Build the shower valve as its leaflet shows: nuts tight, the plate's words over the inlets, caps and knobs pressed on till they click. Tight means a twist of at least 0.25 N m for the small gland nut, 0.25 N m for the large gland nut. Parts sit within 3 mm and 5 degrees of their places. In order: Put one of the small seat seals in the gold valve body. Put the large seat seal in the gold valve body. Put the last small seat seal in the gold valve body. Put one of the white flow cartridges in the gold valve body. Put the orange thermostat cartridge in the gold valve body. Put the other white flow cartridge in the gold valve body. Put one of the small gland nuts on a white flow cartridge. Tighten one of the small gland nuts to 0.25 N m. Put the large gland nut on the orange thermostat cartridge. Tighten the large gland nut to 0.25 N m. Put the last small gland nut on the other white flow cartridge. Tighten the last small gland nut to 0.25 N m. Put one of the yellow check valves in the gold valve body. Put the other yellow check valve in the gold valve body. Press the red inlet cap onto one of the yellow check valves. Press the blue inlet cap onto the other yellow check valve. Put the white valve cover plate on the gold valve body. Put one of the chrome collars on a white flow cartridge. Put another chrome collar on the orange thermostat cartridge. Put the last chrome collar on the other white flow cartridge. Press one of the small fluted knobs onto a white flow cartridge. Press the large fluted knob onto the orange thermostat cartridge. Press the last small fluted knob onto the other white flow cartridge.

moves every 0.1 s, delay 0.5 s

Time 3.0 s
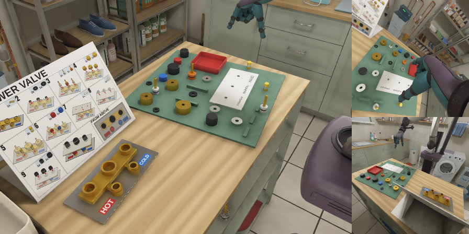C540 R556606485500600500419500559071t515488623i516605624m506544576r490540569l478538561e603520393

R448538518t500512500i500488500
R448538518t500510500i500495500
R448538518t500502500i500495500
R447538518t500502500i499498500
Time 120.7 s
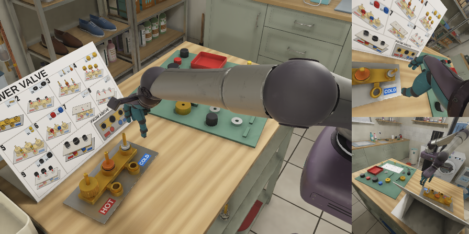C540 R473652423500600500447501585068t515506624i524588626m506588626r490541566l478539559e545565340

R536509549500494501500
R535509548500494501500
R535508547500494501500
R531508542500494500500
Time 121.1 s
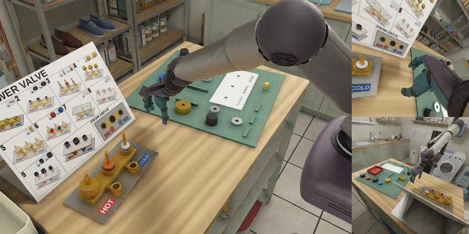C540 R487657442501600499440501580068t515506624i524588626m506588626r490541566l478539559e545552362

R525509533
R516508521500497501500
hold
R503502504
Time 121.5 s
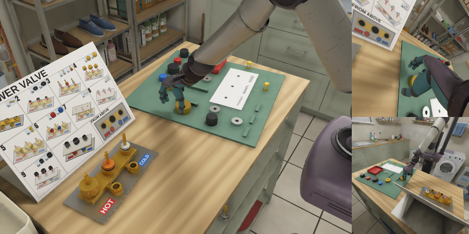C540 R499661459501600499434501575068t515506624i524588626m506588626r490541566l478539559e554542393

hold
R501500500
hold
R502504499
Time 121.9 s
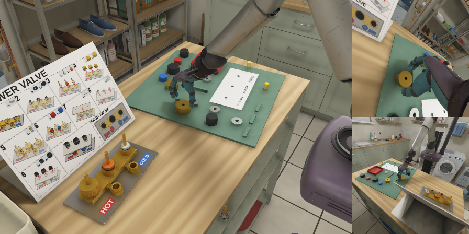C540 R506664470500600500430501572068t515506624i524588626m506588626r490541566l478539559e565541415

R501512499
R501518499
R501518500
R501512500
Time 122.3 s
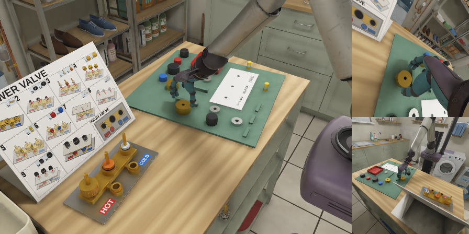C540 R507665471500600500430500571068t515506624i524588626m506588626r490541566l478539559e567542418

R501506500
hold
hold
hold
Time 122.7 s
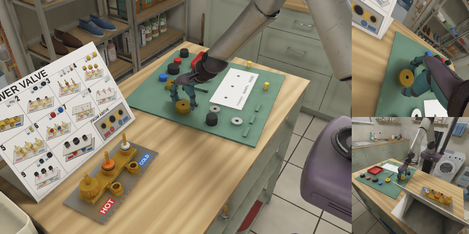C540 R507669470500600500430500571068t515506624i524588626m506588626r490541566l478539559e567543421

hold
hold
R502499500
R502500500
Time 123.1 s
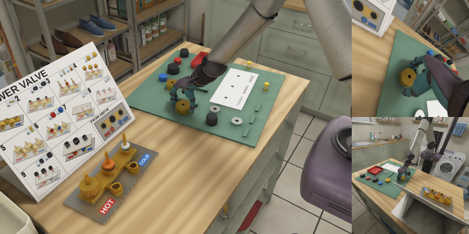C540 R507671470500600499430500571068t515506624i524588626m506588626r490541566l478539559e567546424

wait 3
R501499500t500501500m500499500
Rt500505500i500496500m500495500
hold
Rt500505500i500496500m500495500
Rt500504500i500495500m500495500
Rt500504500m500495500
Rt500504500i500495500m500494500
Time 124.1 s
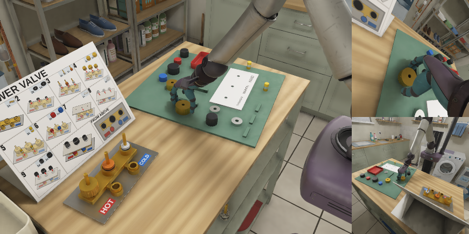C540 R507672470500600499430500571067t515506624i524588626m506588626r490541566l478539559e567546424

Rt500504500i500495500m500499500
Rt500501500i500499500m500499499
Rt501516498i499493499m500492498r500500498l501500499
Rt502530494i498487498m500485496r500500497l501500497
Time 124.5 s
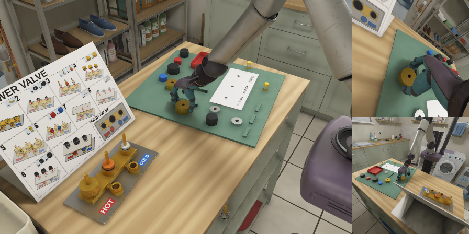C540 R507671471500600499430500571055t515512624i524582626m506581626r490541566l478539559e567546424

Rt503537490i498482497m500481495
Rr500500497
R499494496501497500500t503537489i498480496m499480494r500500497l500500498
R495487489501493500500l500500498
R489482480500487500500r500500497l500501498
R485483471500482500500l500501498
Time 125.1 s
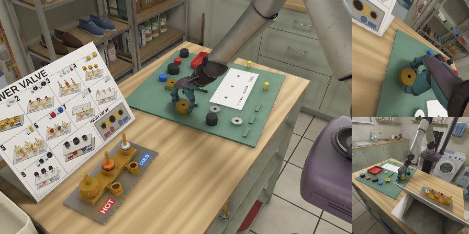C540 R507672470500600499430500571049t515515624i524579625m506578625r490540564l479539557e567546424

R482485466500478500500r500501497l500501498
R481487463500476500500
R481487463500476500500
R481488462499476500500m501480494r499501498l500501498
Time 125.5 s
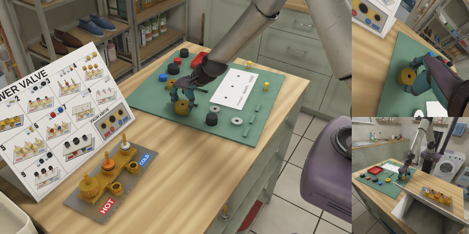C540 R505669467500600500425500566048t515516624i524579625m505578625r490540561l479540554e568544423

R481488463499476500500
R480488463499475501500
R481488463500475501500r500501499
R481488463500476501500e499503503
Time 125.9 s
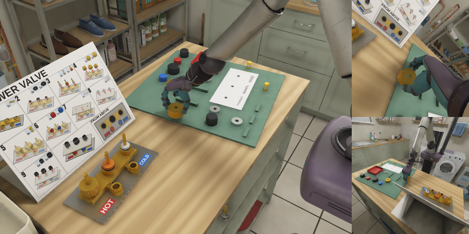C540 R499665457500600500412500547048t515516624i524579625m505578625r490541558l479541552e572542424

R481488463500476500500
R480488462499476500500
R481488463499476500500
R481488463500476500500
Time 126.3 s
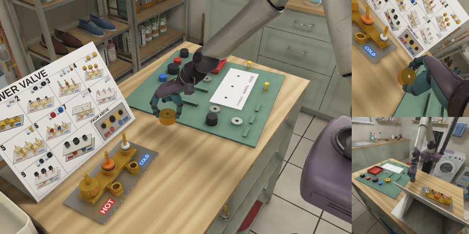C540 R492661444501600500402501519048t515516624i524578625m506578625r490542556l478542551e575541426

R481488464500476501500
R480488463500476500500
R479488465499476500500
R477488467500476500500
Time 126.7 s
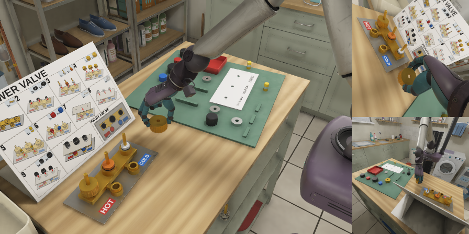C540 R485657431501600500401501490048t515516624i524578625m506578625r490543556l478542551e574542426

R475489469499476500500
R473488471499476501500
R470488474499476501500
R468488476500476501500
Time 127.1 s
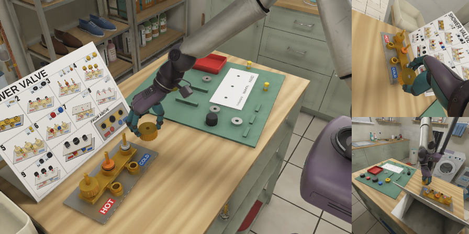C540 R477653416501600501409501458047t515516624i524578625m506578625r490543556l478542551e569545426

R466489478500476500500
R466489479500476500500
R470492482500480500500
R477497486500485501500
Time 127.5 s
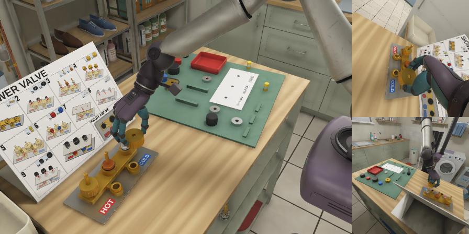C540 R469650407500600500423500436047t515516624i524578625m506578625r490543556l478542551e563549425

R487500492500491501500
R495500497500495500500
hold
R501498500
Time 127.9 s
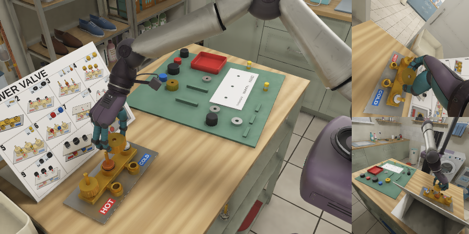C540 R457647399500600500445500417047t515516624i524578625m506578625r490543556l478542551e552559423

hold
hold
R502502500
R502506500
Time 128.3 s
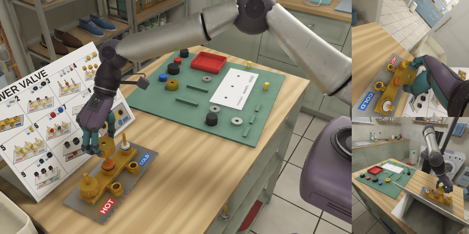C540 R452647396500600500454500411047t515516624i524578625m506578625r490543556l478542551e545567421

R502511501
R501514501
R501518501
R502524500
R502528500
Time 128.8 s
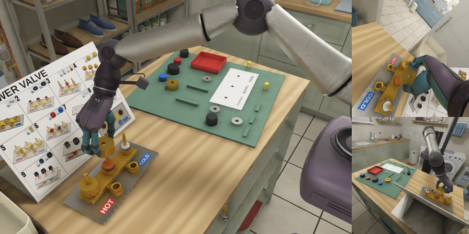C540 R452647396500600500455500411047t515516624i524578625m506578625r490543556l478542551e545567420

R502530500500500501500
R501525500
R501519500
R502510500
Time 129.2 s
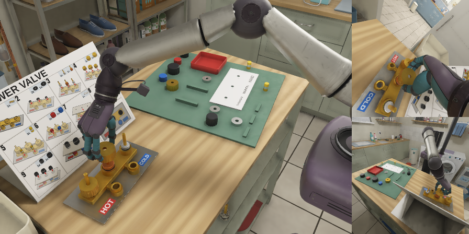C540 R452653396500600500454500411047t515516624i524578625m506578625r490543556l478542551e544570421

R502504500
hold
hold
R502501500500514500500
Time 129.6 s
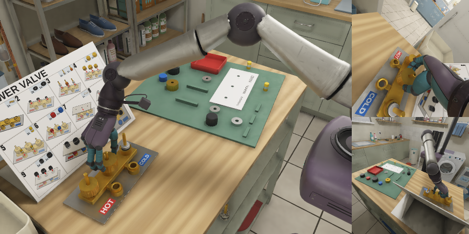C540 R452663396500600500454500411047t515516624i524578625m506578625r490543556l478542551e542575422

R501501500500529500500
R502501500500546500500e512459485
R502502499500556499500
R502502499500560499500
R502503499500560499500
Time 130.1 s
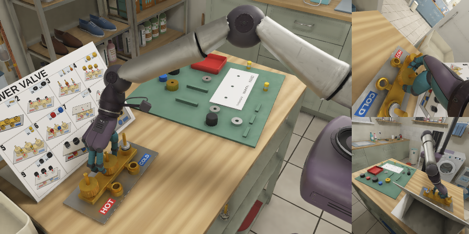C540 R452665396499600500454500411047t515516624i524577625m506578625r490543556l478542551e542576423

R503503500501557500500t504538488m500482495r500501500
R503503500501554500500
R503503501501552500500e488503381
R503503501501551499500t506538489m499481495
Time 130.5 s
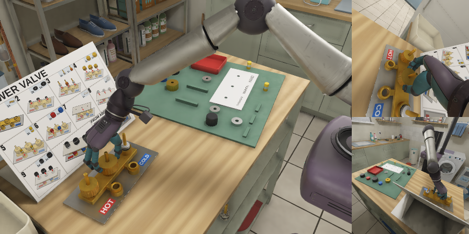C540 R452665396500600500415500447047t514515624i524577625m506577625r490543556l478542551e545561414

R503502501501550499500e494541385
R502502501501553499500
R502501500501558500500
R502501499501562500500
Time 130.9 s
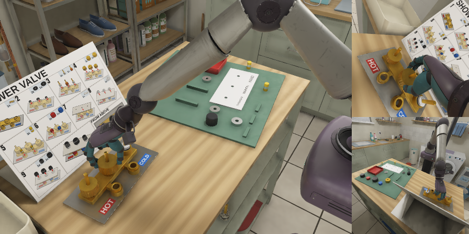C540 R452665396500600499401500512047t513515624i525577625m507578625r490543556l478542551e542553380

R501501499501564499500
R501501499501565499500
R501501500501565499500
R502501500501561499500
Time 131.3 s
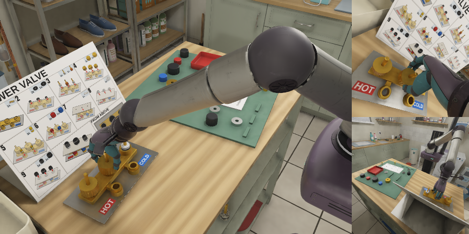C540 R452665397500600499420501560047t515515624i524577625m506577625r490543556l478542551e541563352

R501501500500553499500
R502501500499538500500
R502501500499521500500
hold
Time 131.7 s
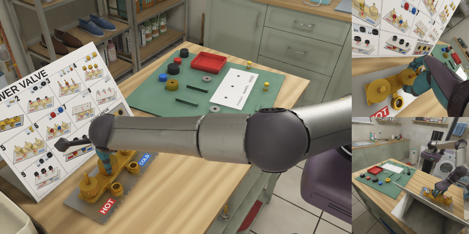C540 R452665396499600500492500600047t514515624i524577625m506577625r490543556l478542551e536591340

hold
hold
Rt505537490i497483497m500482495
R502500500t502518497i499492499m500491498
